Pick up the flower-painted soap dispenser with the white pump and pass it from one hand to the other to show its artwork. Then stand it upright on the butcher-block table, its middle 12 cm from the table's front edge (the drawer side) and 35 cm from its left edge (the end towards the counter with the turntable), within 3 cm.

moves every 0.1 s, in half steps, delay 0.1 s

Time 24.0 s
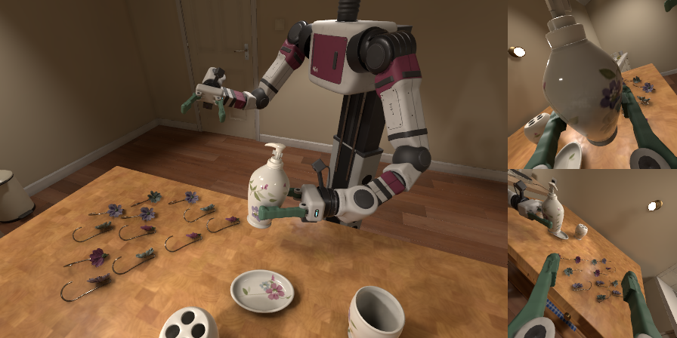C534 R460566423495523403404472498100e503583510 L505588348400491495494516598081e607587389

L589508449509484494500
L590512453510484492500
L591514458510484490500
L592520462513484486500
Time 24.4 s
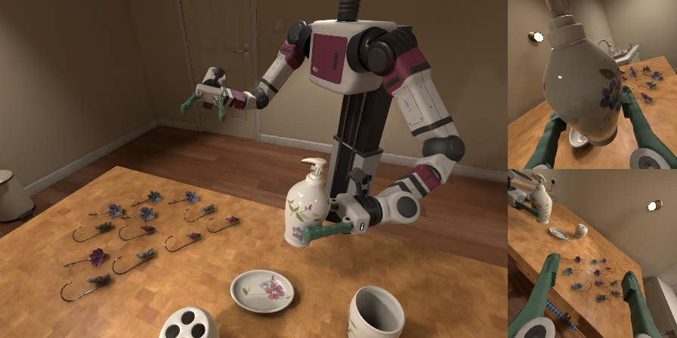C534 R460566423495523403404472498100e503583510 L525591337401499483483509598081e623578387

L593526470513484484500
L592532476513486482500
R500500502 L582538486513488484500
L565544500508492489500
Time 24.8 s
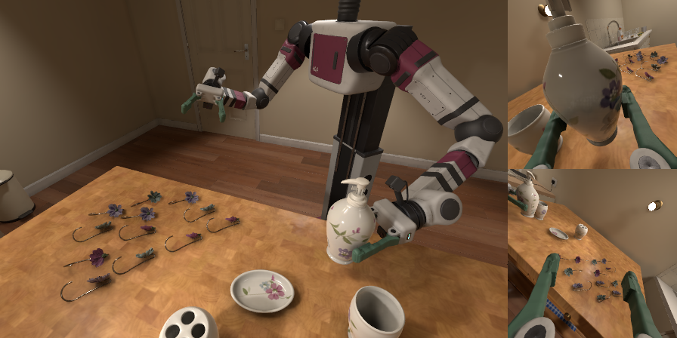C534 R460566423495523403404472498100e503583509 L544598331404514474474502597081e636566387

L545542508505496495500
L526532511503500496500
L512520510
hold
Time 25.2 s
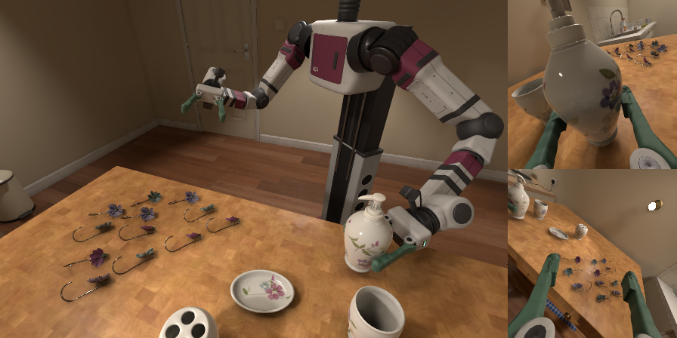C534 R460566423495523403404472498100e503583509 L551606333405517473472500596081e638569391

hold
hold
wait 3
R498500502
hold
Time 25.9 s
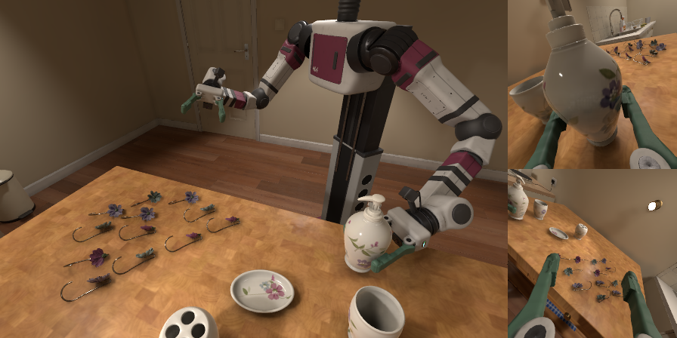C534 R460566423495523403404472498100e503583509 L551606333405517473473500596081e638569391

L500498502
hold
hold
L500504500
L500510500
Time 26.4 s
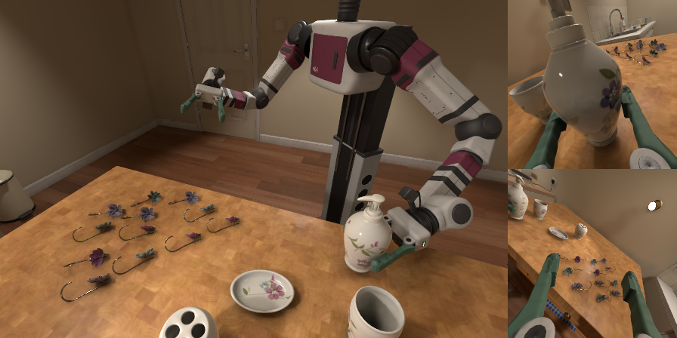C534 R460566423495523403404472498100e503583509 L551607333405517473473501596081e637569391

L500512502
L500512502
L498512502
L500512502500500500519
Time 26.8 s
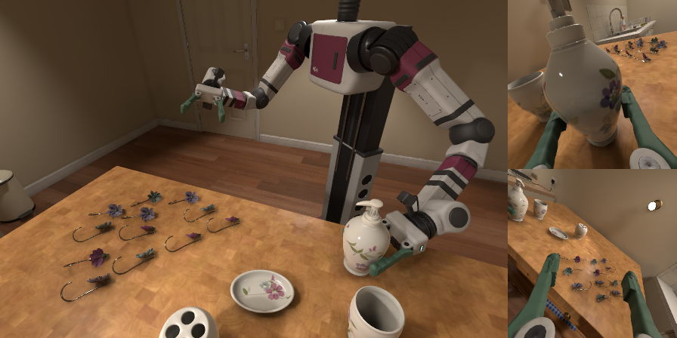C534 R460566423495523403404472498100e503583510 L551610333405517473473500596081e635572392

hold
L500502502
hold
L500500500500500500500
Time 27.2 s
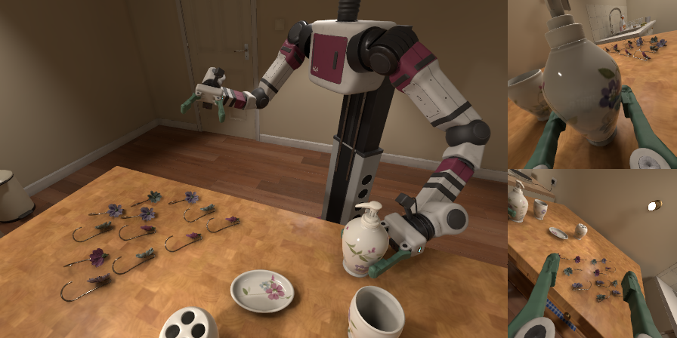C534 R460566423495523403404472498100e503583510 L551611333405517473473501596091e635573393

hold
hold
hold
L504500501
L521494506
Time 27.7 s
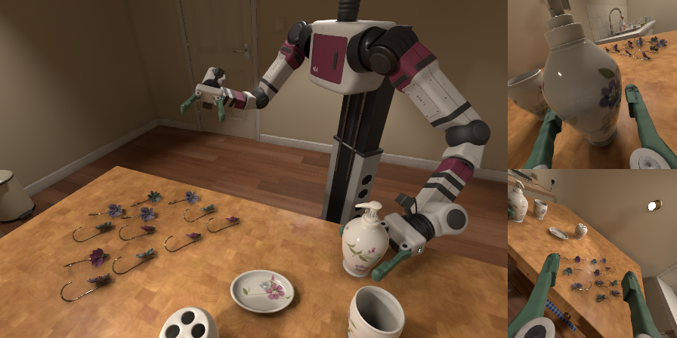C534 R460566423495523403404472498100e503583510 L551611333405517473473501596100e635573393

L543488512
L565486520
L581484525
R502498502 L585476526
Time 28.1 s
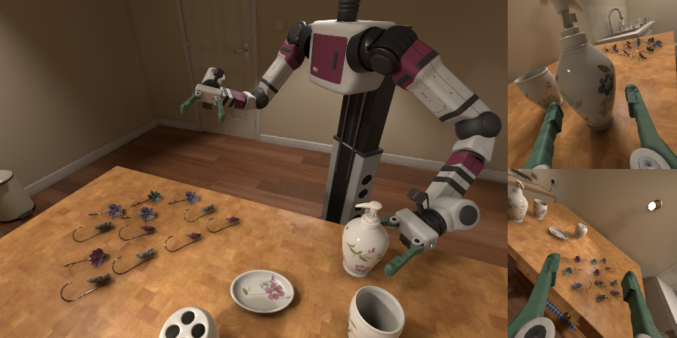C534 R460566423495523403404472498100e503583509 L562608336405518473473501596100e644564395

L579470523
L562474517
L540480513
L519488508
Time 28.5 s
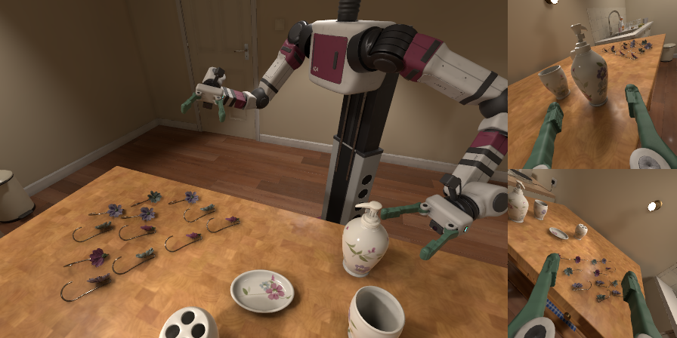C534 R460566424495523403404472498100e503583510 L578603341405518473473501596100e652551396

L506496501
hold
hold
hold
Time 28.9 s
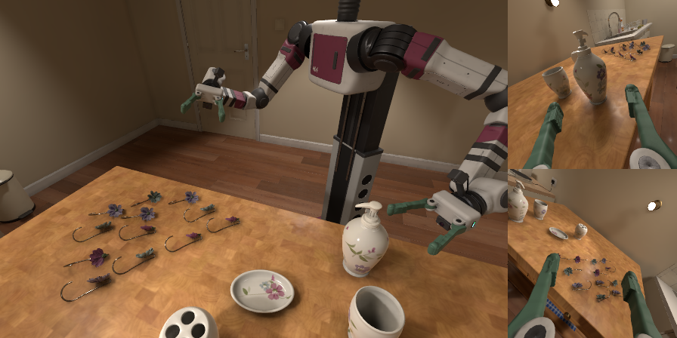C534 R460566424495523403404472498100e503583510 L579602341405517473473501596100e652550397

hold
hold
hold
hold
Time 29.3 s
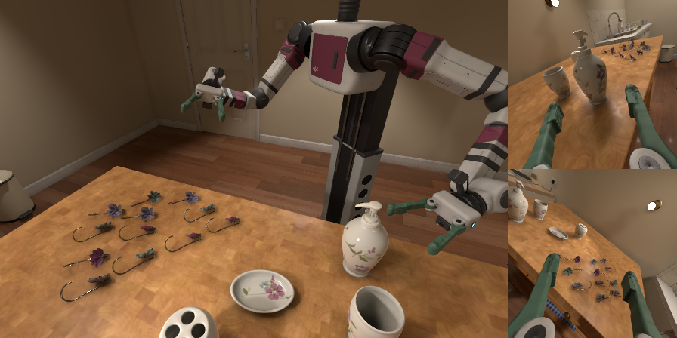C534 R460566424495523403404472498100e503583510 L579602341405517473473501596100e652550397

hold
hold
hold
hold
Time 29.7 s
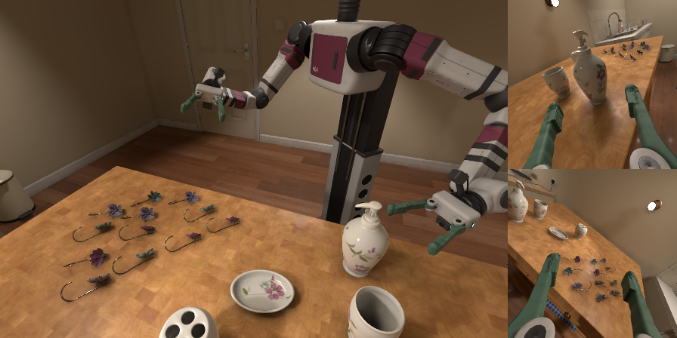C534 R460566424495523403404472498100e503583510 L579602341405517473473501596100e652550397

done
